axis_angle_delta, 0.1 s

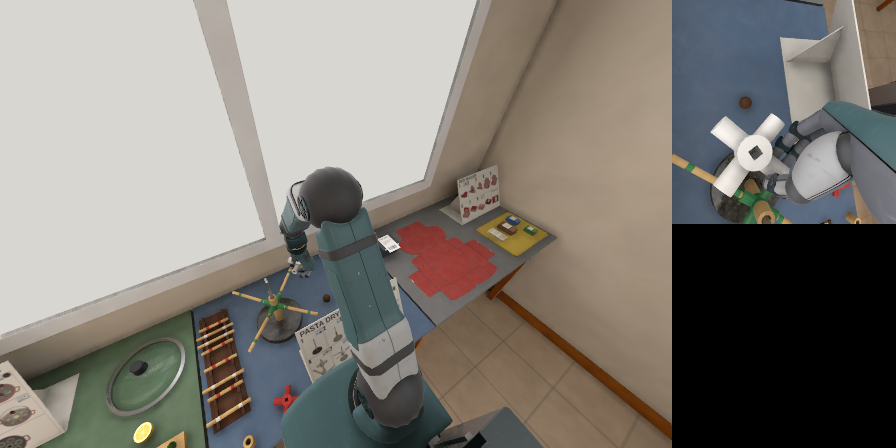R 537 21 306, 39 40 -83, -63 -54 -56, 15, tips 15 32 124, 24 62 126, 6 62 126. Base. Camera 13 133 1001, 65 -35 -67, -48 -88 0

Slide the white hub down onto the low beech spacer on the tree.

position: -1.0 5.5 3.5; rotation: -0.37 0.43 -0.83 2.4; gripper: 0.0; thumb: 0.2 1.6 -0.5; index: -0.2 -0.9 -0.3; middle: 0.0 -0.8 -0.3
